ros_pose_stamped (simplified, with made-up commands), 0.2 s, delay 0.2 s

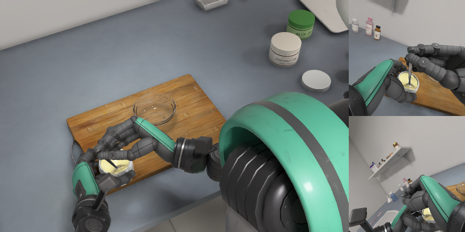R 375 342 916, 12 98 -16, 94 -5 35, 0, tips 15 39 124, 20 52 125, 4 50 125, -12 46 121, -28 49 109. L 412 317 813, 43 -75 -50, -89 -43 -12, 65, tips 15 -5 124, 21 -85 125, 4 -86 126, -12 -83 122, -27 -82 109. Camera -143 425 1570, 61 -27 -75, -45 -89 -3
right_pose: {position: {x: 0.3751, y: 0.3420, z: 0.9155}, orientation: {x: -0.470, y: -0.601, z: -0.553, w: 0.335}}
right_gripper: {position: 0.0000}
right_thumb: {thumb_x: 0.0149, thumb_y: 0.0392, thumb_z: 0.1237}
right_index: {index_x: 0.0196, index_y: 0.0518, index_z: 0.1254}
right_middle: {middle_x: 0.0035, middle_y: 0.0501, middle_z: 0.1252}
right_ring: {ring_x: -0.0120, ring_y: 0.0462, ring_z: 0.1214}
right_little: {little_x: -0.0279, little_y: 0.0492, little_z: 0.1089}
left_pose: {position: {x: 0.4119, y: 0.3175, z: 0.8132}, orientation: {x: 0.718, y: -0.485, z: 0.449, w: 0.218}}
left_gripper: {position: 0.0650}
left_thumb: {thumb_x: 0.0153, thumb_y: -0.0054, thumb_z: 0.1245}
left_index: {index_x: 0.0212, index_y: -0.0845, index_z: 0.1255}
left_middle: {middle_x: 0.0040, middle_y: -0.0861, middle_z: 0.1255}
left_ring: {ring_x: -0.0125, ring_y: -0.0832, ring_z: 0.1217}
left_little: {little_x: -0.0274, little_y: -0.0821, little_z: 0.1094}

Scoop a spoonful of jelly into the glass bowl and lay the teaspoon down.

right_pose: {position: {x: 0.3753, y: 0.3418, z: 0.9158}, orientation: {x: -0.470, y: -0.601, z: -0.553, w: 0.335}}
right_gripper: {position: 0.0001}
right_thumb: {thumb_x: 0.0166, thumb_y: 0.0590, thumb_z: 0.1158}
right_index: {index_x: 0.0202, index_y: 0.0396, index_z: 0.1196}
right_middle: {middle_x: 0.0041, middle_y: 0.0460, middle_z: 0.1232}
right_ring: {ring_x: -0.0116, ring_y: 0.0444, ring_z: 0.1205}
right_little: {little_x: -0.0278, little_y: 0.0492, little_z: 0.1089}
left_pose: {position: {x: 0.4119, y: 0.3174, z: 0.8133}, orientation: {x: 0.718, y: -0.485, z: 0.449, w: 0.218}}
left_gripper: {position: 0.0504}
left_thumb: {thumb_x: 0.0153, thumb_y: -0.0148, thumb_z: 0.1245}
left_index: {index_x: 0.0210, index_y: -0.0801, index_z: 0.1255}
left_middle: {middle_x: 0.0041, middle_y: -0.0852, middle_z: 0.1254}
left_ring: {ring_x: -0.0124, ring_y: -0.0813, ring_z: 0.1216}
left_little: {little_x: -0.0274, little_y: -0.0822, little_z: 0.1094}
